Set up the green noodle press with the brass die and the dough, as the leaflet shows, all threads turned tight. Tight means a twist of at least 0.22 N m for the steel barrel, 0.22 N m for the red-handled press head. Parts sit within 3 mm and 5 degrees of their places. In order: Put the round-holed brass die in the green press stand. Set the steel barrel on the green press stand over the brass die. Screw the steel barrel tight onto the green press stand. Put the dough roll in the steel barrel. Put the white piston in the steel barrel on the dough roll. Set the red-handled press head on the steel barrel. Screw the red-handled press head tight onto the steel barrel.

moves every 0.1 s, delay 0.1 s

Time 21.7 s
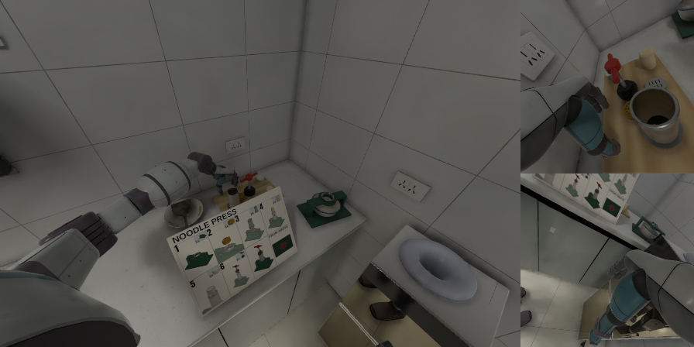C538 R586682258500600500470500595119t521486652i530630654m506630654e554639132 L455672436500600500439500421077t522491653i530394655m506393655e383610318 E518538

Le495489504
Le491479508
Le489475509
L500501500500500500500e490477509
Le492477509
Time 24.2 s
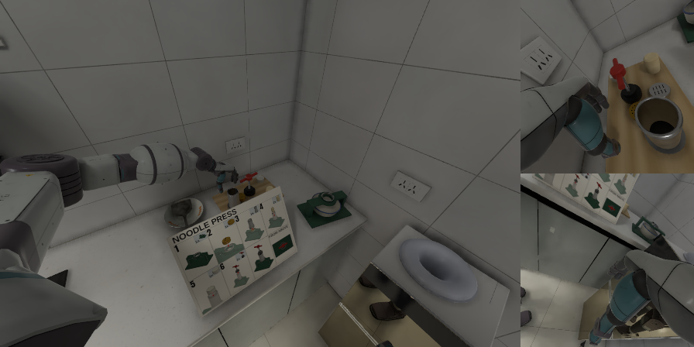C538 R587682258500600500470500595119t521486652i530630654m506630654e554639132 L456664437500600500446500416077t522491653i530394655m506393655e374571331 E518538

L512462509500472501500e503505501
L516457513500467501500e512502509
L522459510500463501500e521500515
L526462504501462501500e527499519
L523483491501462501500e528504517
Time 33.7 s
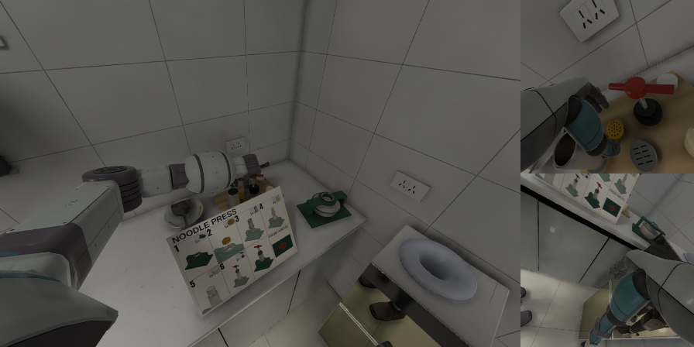C538 R586682258500600500470500595119t521486652i530630654m506630654e554639132 L473671429500600500567500426076t521490653i530394655m506394655e401588341 E518538

L499505499500500500500
hold
L500500500
L500502500t500497500i500501500m500502500
L500507499t500494500i500505500m500505500
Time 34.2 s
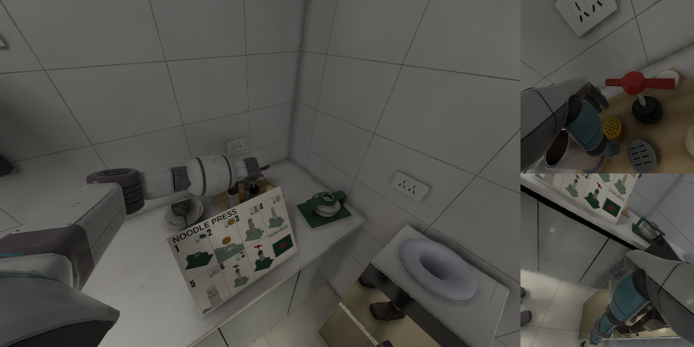C538 R587682258500600500470500595119t521486652i530630654m506630654e554639132 L473673430500600500567500426076t521490653i530394655m506394655e402589342 E518538

L500512498t500491500i500508500m500509500
L501515498t500489500i500510500m500510500
L501513499t500489500i500511500m500511500
L500508500t500490500i500511500m500511500
Lt500491500i500506500m500506500
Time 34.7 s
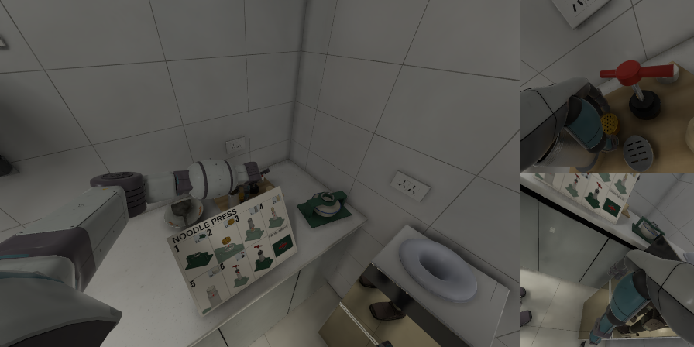C538 R586682258500600500470500595119t521486652i530630654m506630654e554639132 L473679429500600500567500426048t521476653i530408655m506408655e403592341 E518538

Lt500498500i500501500m500505500
Lt500500499i500503499m500501499
Lt500496499i500506499m500503499
Lt501491498i500508498m500504498
L500499500t501490499
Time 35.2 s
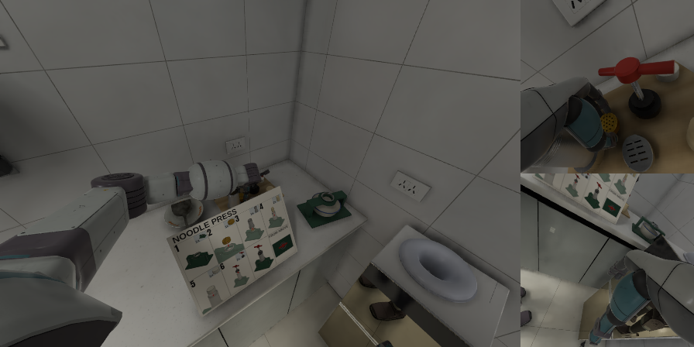C538 R586682258500600500470500595119t521486652i530630654m506630654e554639132 L473680429500600500567500426042t521474653i530412654m505412654e403592341 E518538

L501491500t501489498i500508499m500504499
L501479500
L503463500t501489498e494482504
L507452499500501500500e494478506
L513446498e498478507
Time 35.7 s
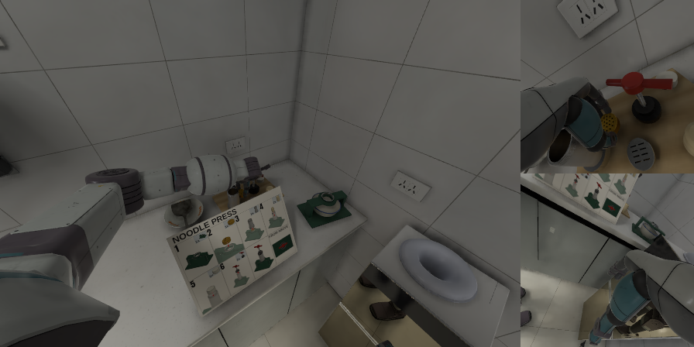C538 R587682258500600500470500595119t521486652i530630654m506630654e554639132 L474669429500600501567500426041t522473653i530412655m505413654e401589341 E518538

L520449496499502500500e503482508
L528451495499503500500e511483511
L536456494e519486513
L544464493500502501500e527490514
L549471492500503501500e533493514
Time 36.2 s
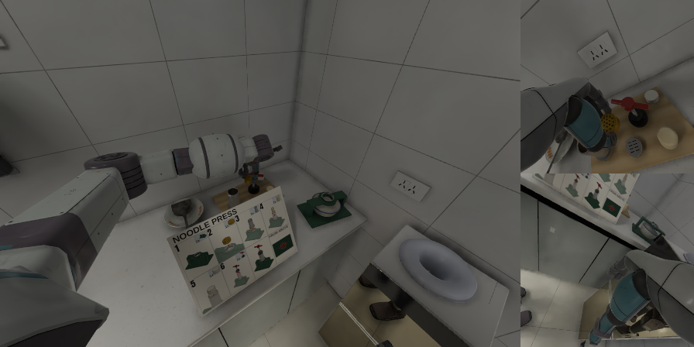C538 R587682258500600500470500595119t521486652i530630654m506630654e554639132 L490642426500600501564500423041t522473653i530412655m505413654e407578348 E518538

L553479491499503500500e538496513
L554485491499502500500e542498512
L556492490500502500500e545500510
L556497490500503500500e546501508
L557500491500503500500e547502506
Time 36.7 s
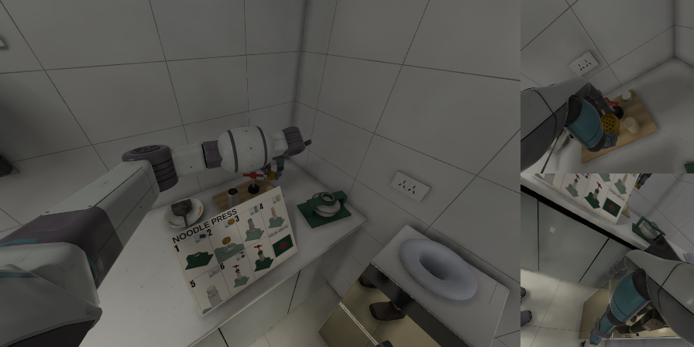C538 R587682258500600500470500595119t521486652i530630654m506630654e554639132 L519636421500600500560500420041t522473653i530412655m505413654e429577353 E518538

L556502491500502500500e548503504
L556504490501502500500e549504502
L556504490501503500500e549503499
L556506490500503500500e550503497
L555508490500503500500e551502495
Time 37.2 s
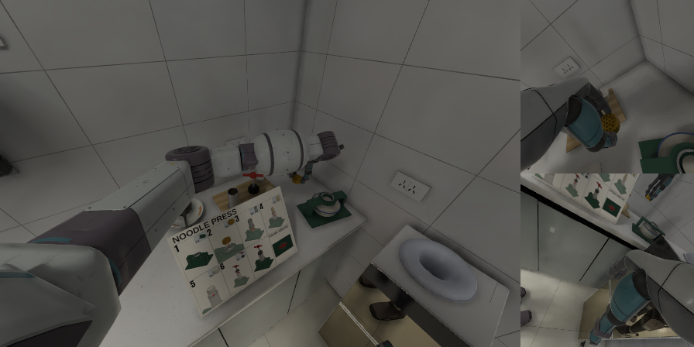C538 R587682258500600500470500595119t521486652i530630654m506630654e554639132 L546638417500600500557500418041t522473653i530412655m505413654e450579354 E518538

L555510490e551503492
L554510490501502499500e551502489
L550514491501502499500e549504487
L543516492e544504485
L529517494e532506488
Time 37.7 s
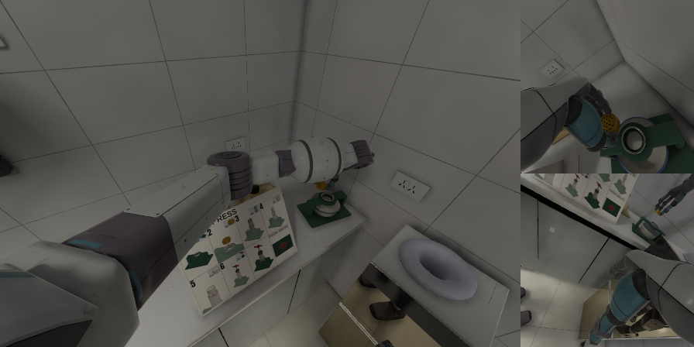C538 R586682258500600500470500595119t521486652i530630654m506630654e554639133 L576645412500600499554499416041t522473653i530412655m505413654e483581348 E518538

L516513497e517505493
L505508500
L500503500
hold
hold
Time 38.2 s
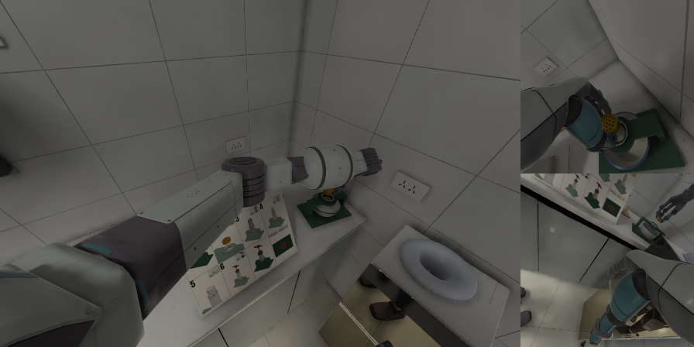C538 R587682258500600500470500595119t521486652i530630654m506630654e554639132 L580649411500600500554500416041t522473653i530412655m505413654e488582346 E518538

hold
hold
L502503497
L503507495
L503510494
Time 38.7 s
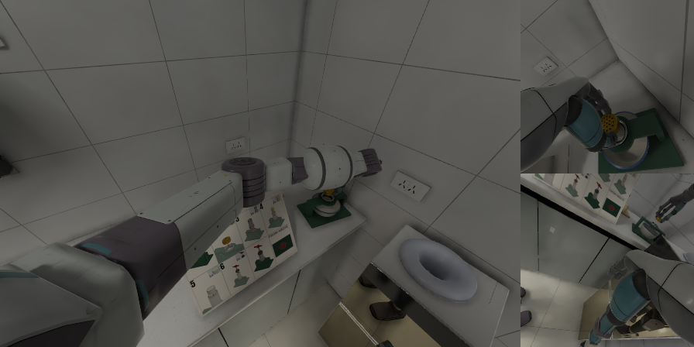C538 R587682258500600500470500595119t521486652i530630654m506630654e554639132 L580650411500600500554500416041t522473653i530412655m505413654e487582346 E518538

L502511496
L501511498
L500509500
L500504501
hold
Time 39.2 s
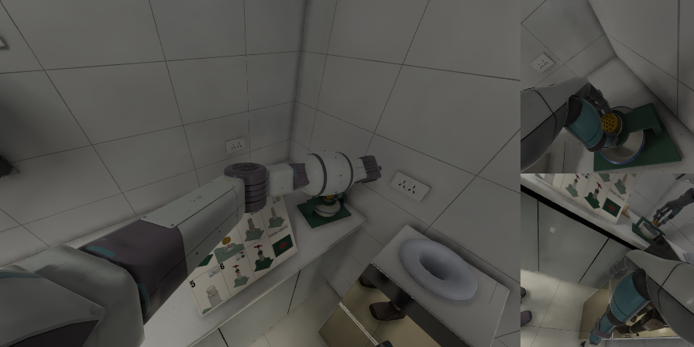C538 R586682258500600500470500595119t521486652i530630654m506630654e554639132 L581656409500600500554500416041t522473653i530412655m505413654e489586344 E518538

hold
L500499499
L500500499t500492499i499506499m501503500
L500501500t500497500i500502500m500501500
L500502500t500501500i501500500m500500499
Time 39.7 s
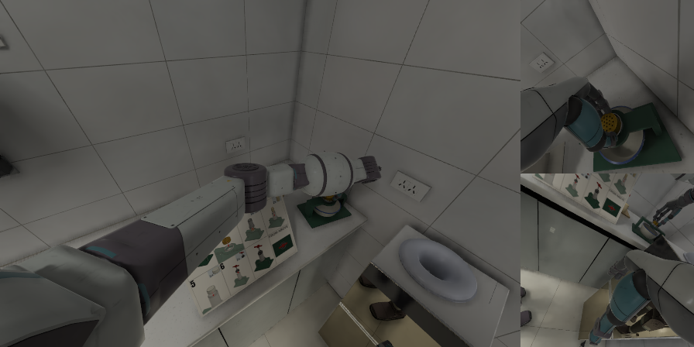C538 R587682258500600500470500595119t521486652i530630654m506630654e554639132 L581656409500600500554500416041t521474653i530412655m506413655e489586344 E518538

Li500499500m500500499
Lt500501500m500499500
Lt500501500i500499500m500499500
Lt500503500i500498500m500497500
Lt500507500i500493499m500492500
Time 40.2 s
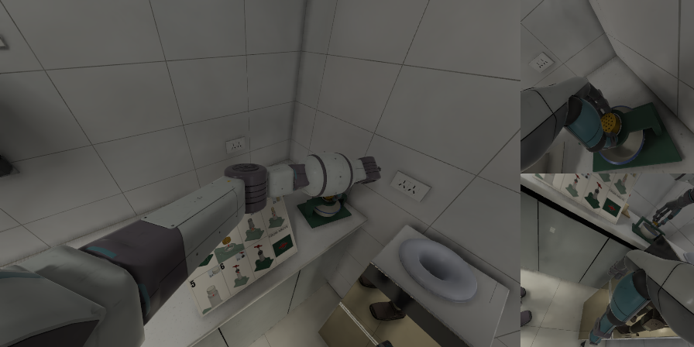C538 R586682258500600500470500595119t521486652i530630654m506630654e554639132 L581657409500600500554500416046t521476653i531409655m505410655e489586344 E518538

Lt500505500i499493499m500491500
Li499496500m500496500
hold
L499495500t500503500i500499500m501499500
L499486500t500506500i500495500m501495500
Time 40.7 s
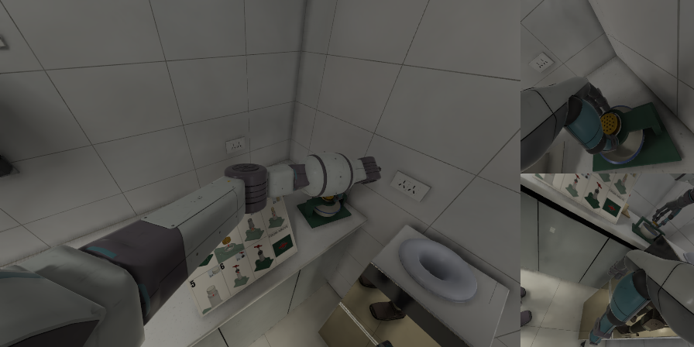C538 R586682258500600500470500595119t521486652i530630654m506630654e554639132 L581656409500600500554500416058t521481653i530402655m506402655e489586344 E518538

L496474501t500509500i500492500m500491500
L489464501t500511500i500490500m500490500e484483512
L478460501500501500500t500510500i500490500m500490500e472481516
L467461501e461484517
L459466502499502500500e454488516
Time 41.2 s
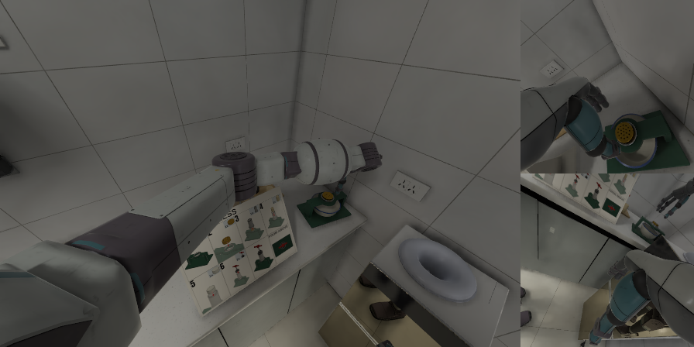C538 R587682258500600500470500595119t521486652i530630654m506630654e553639133 L573638410501600501553501415086t521495653i530389655m506389655e477579351 E518538

L454471502e451490514
L452474503499502501500e449490511
L451477502499503501500e448490509
L449480502e448492506
L448481502499502500500e448492503
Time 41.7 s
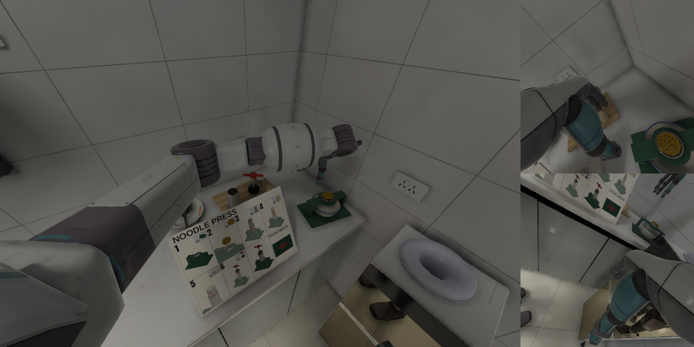C538 R586682258500600500470500595119t521486652i530630654m506630654e553639132 L550626410500600501549501413088t521496653i530388655m506388655e455574355 E518538

L448482503499502500500e448491500
L447483503499502500500e448491498
L447486502499502501500e449492495
L447487502499502501500e449492493
L447487503499502500500e450492490
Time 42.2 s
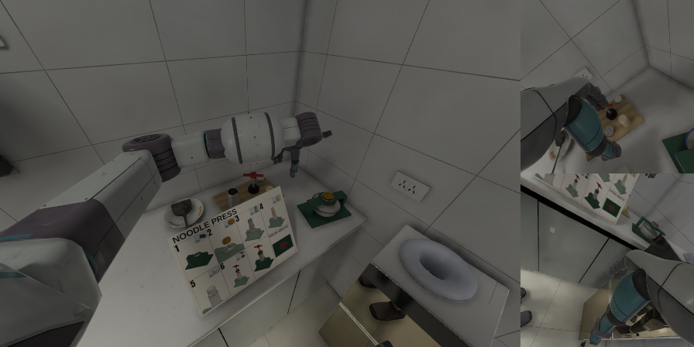C538 R587682258500600500470500595119t521486652i530630654m506630654e554639132 L520616411500600501546501411088t521496653i530388655m506388655e421569354 E518538

L446491502499502500500e450493488
L446494502499502500500e450493485
L446499502499502500500e451495483
L446504503e453497480
L448512502500502500500e455499478
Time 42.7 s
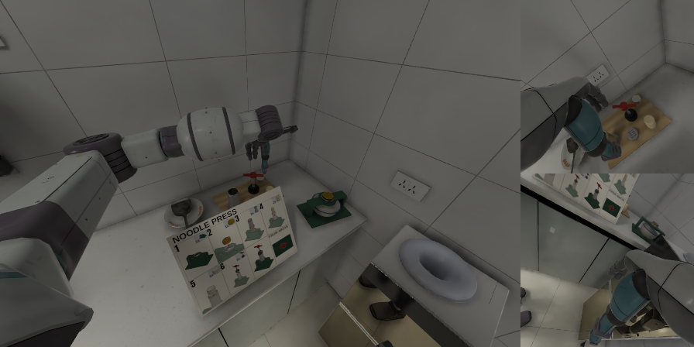C538 R586682258500600500470500595119t521486652i530630654m506630654e554639132 L494614412500600500542500409088t521496653i530388655m506388655e400567347 E518538

L451520502500502500500e458501477
L456530501499502500500
L464538502500502500500
L472544502500502500500
L481548501e488512488
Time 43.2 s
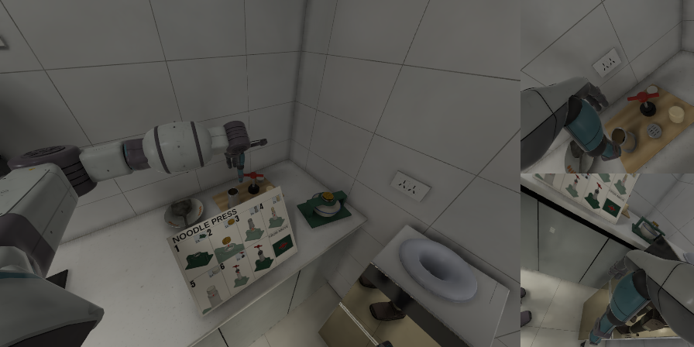C538 R587682258500600500470500595119t521486652i530630654m506630654e554639132 L470631413500600500539500408088t521496653i530388655m506388655e378570334 E518538

L489547500501501500500e495512492
L494539500
L497529500
L499516500500500500500
hold
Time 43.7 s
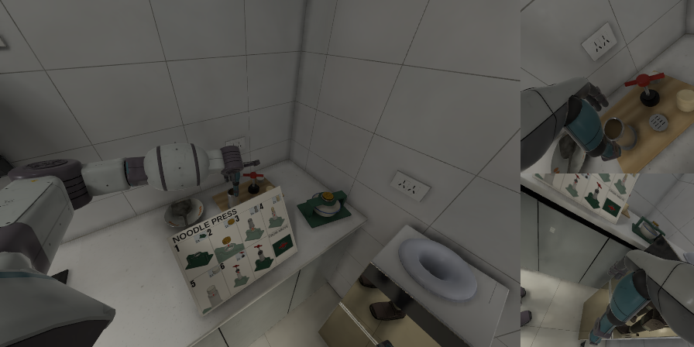C538 R587682258500600500470500595119t521486652i530630654m506630654e554639133 L467649413500600500538500407088t521496653i530388655m506388655e377576332 E518538

hold
hold
hold
L500507499t500495500i500502500m500503500
L500515498t500491500i500506500m500507500
L500523498t500489500i500509500m500510500
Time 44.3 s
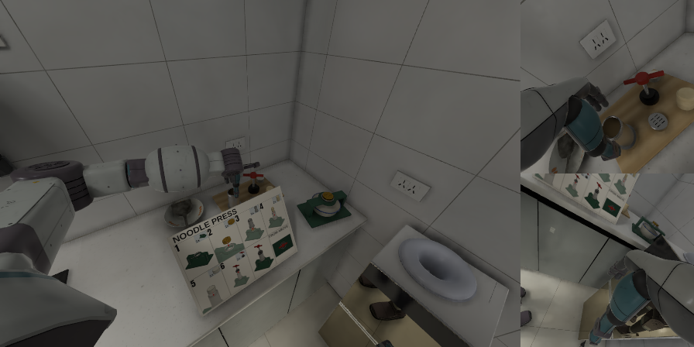C538 R587682258500600500470500595119t521486652i530630654m506630654e554639133 L467651413500600500538500407084t521493653i530389655m506389655e377576332 E518538

L500525499t500489500i500510500m500511500
L501522499t500489500i500510500m500511500e503506500
L501515499t500491500i500511500m500511500
L500506501t500491500i500511500m500510500
Lt500492500i500507500m500501500
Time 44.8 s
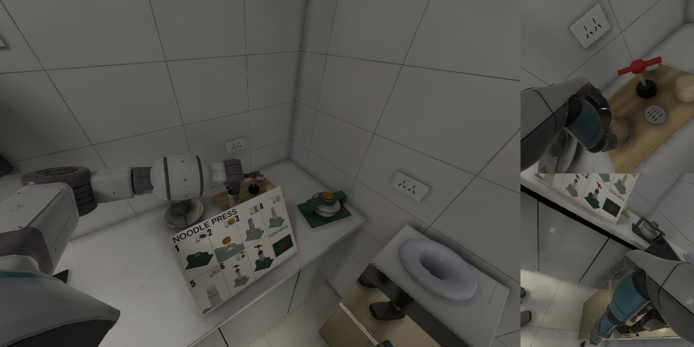C538 R587682258500600500470500595119t521486652i530630654m506630654e554639133 L467661413500600500538500407050t521477653i530407655m506407655e379580332 E518538

Lt501493499i500504499m500502499
L500502499t502483497i500511498m500506498
Lt502475494i500517496m500510497
hold
L500499500t502473493i499520495m500513497
L501492500i499520496
L505484502
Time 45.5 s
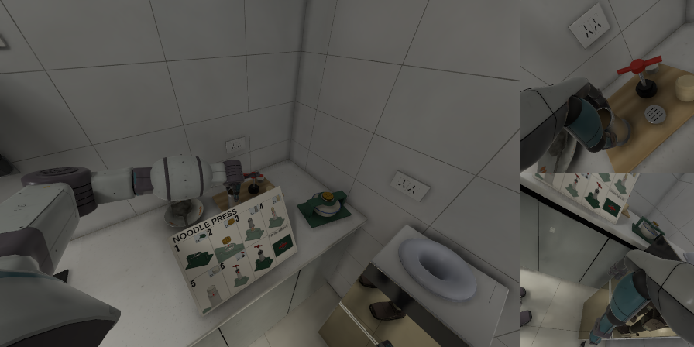C538 R587682258500600500470500595119t521486652i530630654m506630654e554639133 L467661413500600500538500407047t521475653i530408654m505408654e378580331 E518538

L517473505500498500500m501511497
L529468507500497500500
L540471510500496500500e534497523
L547475513500494500500e543499526
L550481513500493501500e550502526
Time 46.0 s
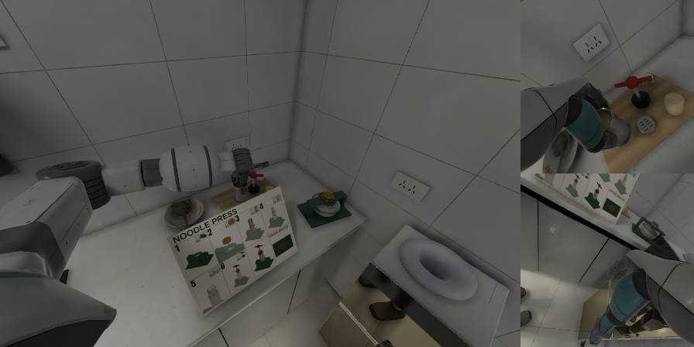C538 R587682258500600500470500595119t521486652i530630654m506630654e554639133 L480648416501600500542500409047t521476653i530409655m506408654e391579340 E518538

L550483513500493501500e552502524
L550484512500493500500e554501521
L551485510500492500500e555500519
L552485508501493500500e556499516
L552487505501493501500e556499513
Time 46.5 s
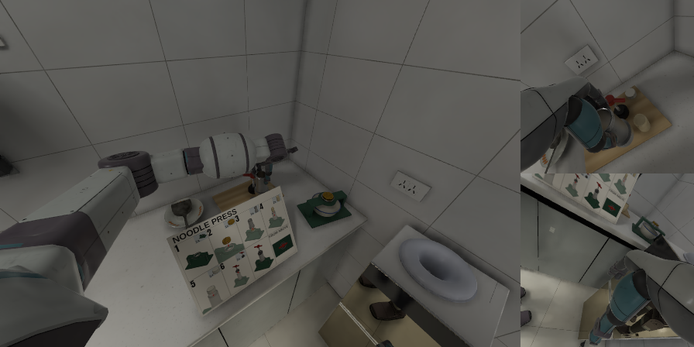C538 R587682258500600500470500595119t521486652i530630654m506630654e554639132 L507640423501600499555499416047t521476653i530409655m506408654e420579351 E518538

L552486502501493501500e556497511
L552485500500493500500e557496508
L552486496500493500500e556496505
L551484494501493500500e556494502
L551486490501493500500e556494499
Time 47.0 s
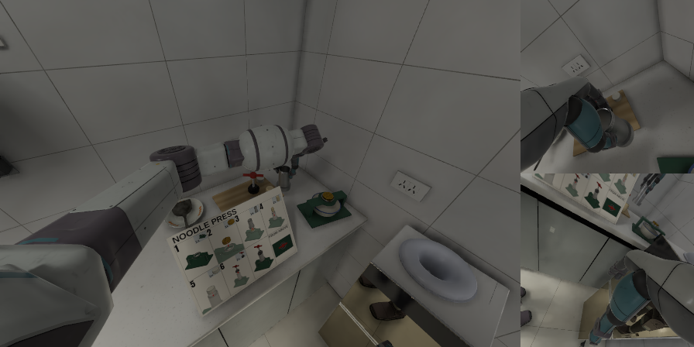C538 R587682258500600500470500595119t521486652i530630654m506630654e554639132 L534633423500600499565499424047t521476653i530409655m506408654e449578355 E518538

L551487488501493500500e555494497
L550487486500493500500e556493495
L549488484500493501500e555493492
L550487484501493500500e556491489
L550491483501494500500e556492485
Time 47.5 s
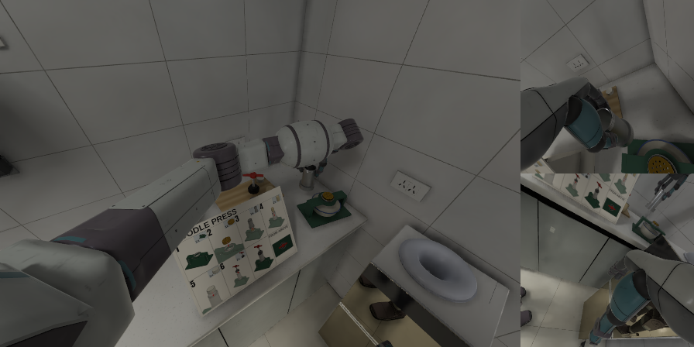C538 R587682258500600500470500595119t521486652i530630654m506630654e554639132 L561627417500600500575500434047t521476653i530409655m506408654e479574351 E518538

L546498484500495500500e552494483
L540503486500497500500e544491484
L526509491e528491490
L512509496e513491496
L502507500501500500500e504495500
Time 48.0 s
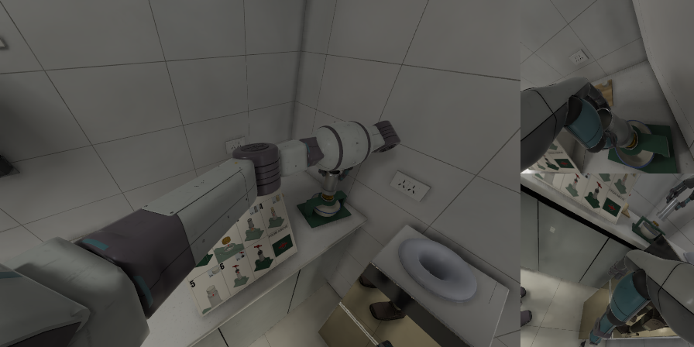C538 R586682258500600500470500595119t521486652i530630654m506630654e553639133 L580629410500600499579500439047t521476653i530409655m506408654e498570345 E518538

Le500498501
hold
hold
hold
hold
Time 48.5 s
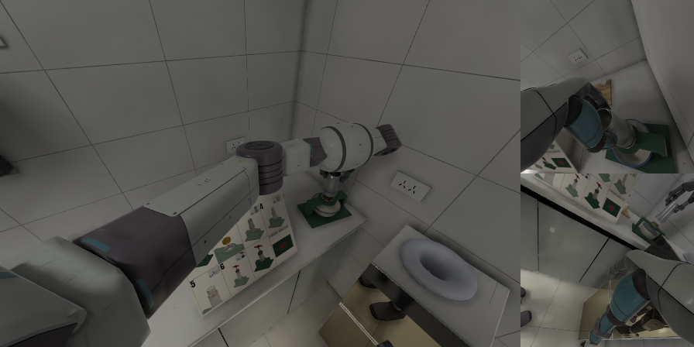C538 R586682258500600500470500595119t521486652i530630654m506630654e554639132 L581630410500600500579500439047t521476653i530409655m506408654e498570345 E518538

L500499499
hold
hold
L500503498
L500509497e500499500
L500514498e500497500
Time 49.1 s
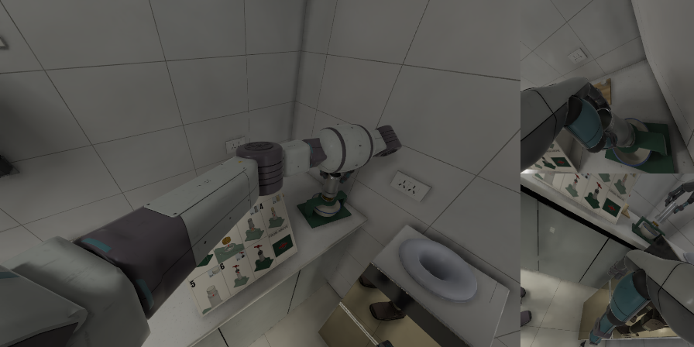C538 R587682258500600500470500595119t521486652i530630654m506630654e554639132 L581632410500600500579500439047t521476653i530409655m506408654e498570345 E518538

L499512500e501499500
L499511500e501503498
L500510500e501505498
L500504500t501472493i499518496e501502499
Le500501500
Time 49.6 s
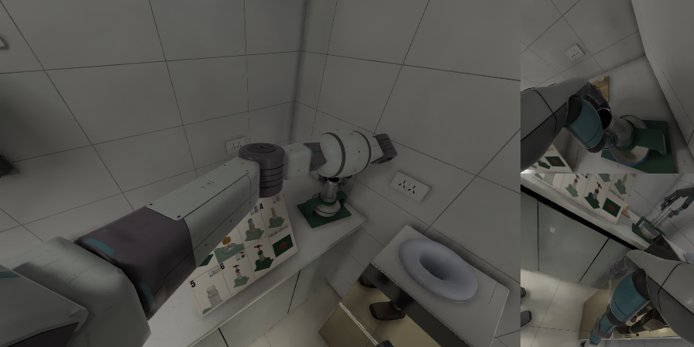C538 R587682258500600500470500595119t521486652i530630654m506630654e554639132 L581638410500600500579500439047t522476653i530408655m506408654e499571344 E518538

hold
hold
L500501499500512500500
L500501499500525500500
L500501499500539500500e451496521
L500501499499549500500
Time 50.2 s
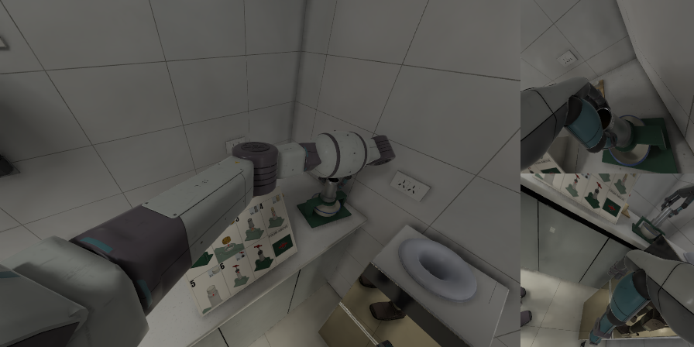C538 R586683258500600500470500595119t521486652i530630654m506630654e553639133 L581639410500600500567500426047t521476653i530408655m505408654e493571347 E518538

L500501499499553500500e438492521
L499501499499554499500
L499501499499554499500e443494512
L499501499499553499500e451494508
L499501499499548498500e462490506
